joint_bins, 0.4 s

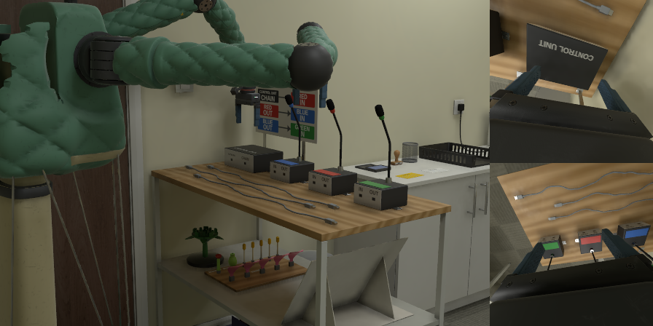R joints 88 64 -79 114 -88 98 -129, 698 -354 329, 0 0 -100, 0 100 0, 110. L joints 118 -24 147 83 52 54 147, 908 241 190, 0 0 -100, 0 100 0, 110. Torso joints 763. Base. Camera -703 -1854 529, 60 78 -19, 80 -61 0

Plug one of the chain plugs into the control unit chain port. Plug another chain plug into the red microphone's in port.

128 128 128 128 128 128 128 255 128 128 128 127 128 128 128 255 128 101 76 138
